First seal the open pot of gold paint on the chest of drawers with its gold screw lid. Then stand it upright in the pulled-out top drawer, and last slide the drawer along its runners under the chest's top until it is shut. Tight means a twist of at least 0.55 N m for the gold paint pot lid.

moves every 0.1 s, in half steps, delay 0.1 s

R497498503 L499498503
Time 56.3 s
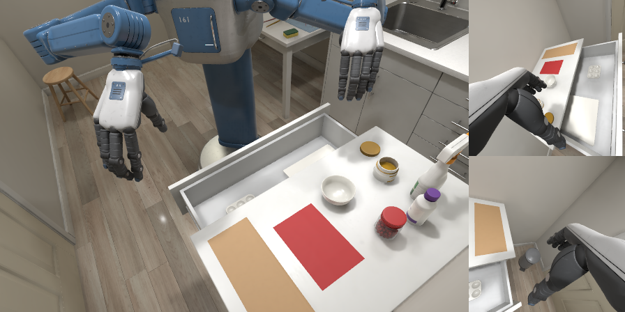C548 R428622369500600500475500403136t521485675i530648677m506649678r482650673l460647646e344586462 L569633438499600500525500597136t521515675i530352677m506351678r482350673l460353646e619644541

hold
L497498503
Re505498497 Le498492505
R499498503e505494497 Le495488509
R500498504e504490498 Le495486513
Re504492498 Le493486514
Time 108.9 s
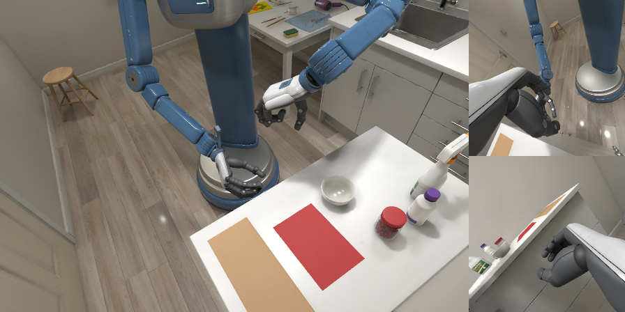C548 R494713404594519472472500404030t521541677i530592678m506592678r482593673l461596655e374661522 L520658422500600500592500460077t522483677i534385678m509385678r486443594l470444584e611598491

hold
hold
hold
hold
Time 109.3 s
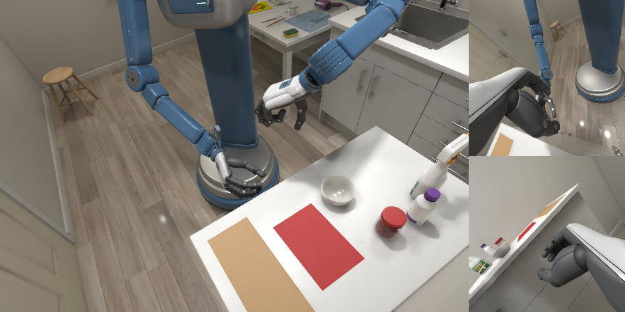C548 R494713404594519472472500404030t521541677i530592678m506592678r482593673l461596655e374661522 L520658422500600500592500460077t522483677i534385678m509385678r486443594l470444584e611598491

hold
hold
hold
hold
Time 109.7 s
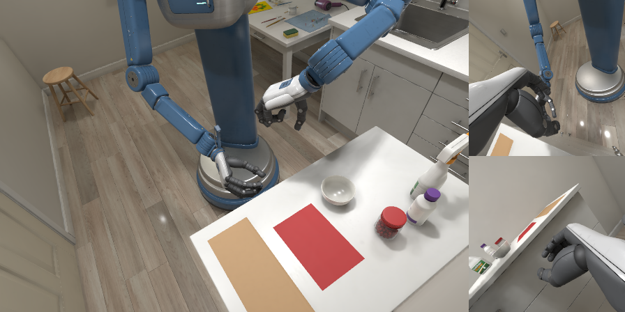C548 R494713404594519472472500404030t521541677i530592678m506592678r482593673l461596655e374661522 L520658422500600500592500460077t522483677i534385678m509385678r486443594l470444584e611598491

hold
hold
hold
hold
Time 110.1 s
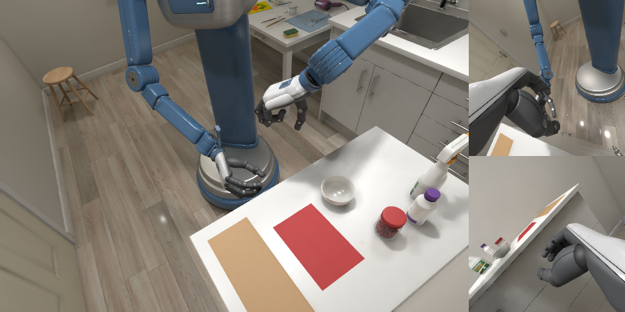C548 R494713404594519472472500404030t521541677i530592678m506592678r482593673l461596655e374661522 L520658422500600500592500460077t522483677i534385678m509385678r486443594l470444584e611598491

hold
hold
hold
hold
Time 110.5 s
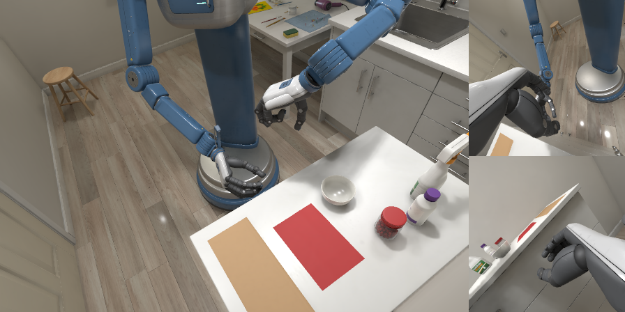C548 R494713404594519472472500404030t521541677i530592678m506592678r482593673l461596655e374661522 L520658422500600500592500460077t522483677i534385678m509385678r486443594l470444584e611598491

done
